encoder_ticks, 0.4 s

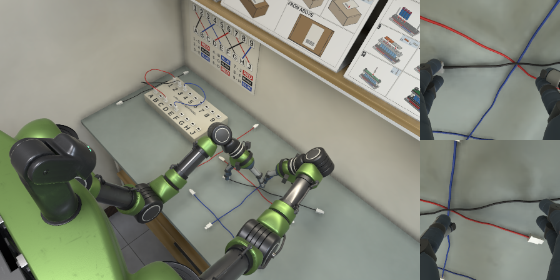R joints -10 52 45 47 -103 88, 702 -13 55, -5 11 -99, 36 -93 -12, 114, tips 0 -62 148, 12 69 146, -12 68 146. L joints -2 24 92 44 -89 125, 638 105 42, 7 -15 -99, 39 -90 17, 121, tips 0 69 146, 12 -69 147, -12 -69 147. Torso joints 519. Base. Camera 9 -428 1218, 42 49 -76, 76 -65 0
1932,2645,2561,2585,874,3048,114,0,-62,148,12,69,146,-12,68,146,2025,2321,3098,2543,1033,3475,121,0,69,146,12,-69,147,-12,-69,147,519,0,0,2048

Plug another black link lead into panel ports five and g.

1931,2641,2569,2601,848,3031,126,0,-86,138,12,69,146,-12,69,146,2020,2325,3068,2512,1062,3492,125,0,73,145,12,-69,147,-12,-69,147,519,0,0,2048
